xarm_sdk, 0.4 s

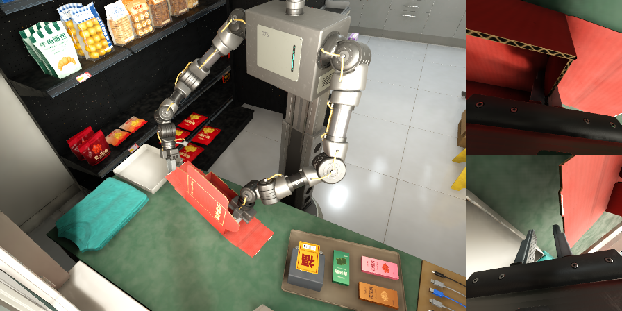R 563 -278 75, 34 43 -84, -8 90 42, 30. L 515 133 21, 33 -20 -92, -9 97 -24, 3. Base. Camera 931 678 1073, -45 -57 -69, -74 67 -6
right.set_servo_cartesian([563.4, -278.0, 74.5, 153.2, 19.8, 175.7])
right.set_gripper_position(232)
left.set_servo_cartesian([514.8, 132.8, 21.4, -165.3, 17.5, -169.9])
left.set_gripper_position(20)
base.move(0.0, 0.0, 0.0)

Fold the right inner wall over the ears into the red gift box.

right.set_servo_cartesian([560.7, -251.4, 109.0, 156.0, 20.3, 176.9])
left.set_servo_cartesian([514.9, 130.8, 14.5, -170.5, 17.7, -171.6])
left.set_gripper_position(0)
